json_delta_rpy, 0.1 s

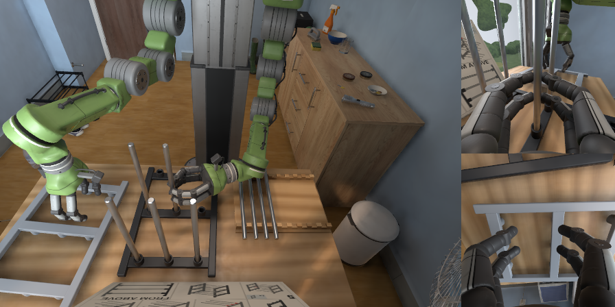R 638 -351 97, 0 0 -100, 100 -9 0, 61, tips 18 -39 147, 18 39 147, -18 39 147, -18 -39 147. L 609 -117 121, 43 -90 1, -90 -43 -1, 6, tips 19 10 146, 18 -12 146, -18 -12 146, -18 10 145. Base. Camera 1008 -4 666, -71 6 -70, 2 100 6

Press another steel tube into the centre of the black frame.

{"right": {"position": {"x": 0.4, "y": -0.1, "z": -0.3}}, "left": {"position": {"x": 0.4, "y": 0.0, "z": 6.7}, "rotation": {"roll": 0.0, "pitch": -0.5, "yaw": 0.0}, "grip": 0.00, "thumb": {"thumb_x": 0.0, "thumb_y": 12.0, "thumb_z": 7.0}, "index": {"index_x": 0.0, "index_y": -18.0, "index_z": 11.0}, "middle": {"middle_x": 0.0, "middle_y": -18.0, "middle_z": 11.0}, "ring": {"ring_x": 0.0, "ring_y": 17.0, "ring_z": 11.0}}}
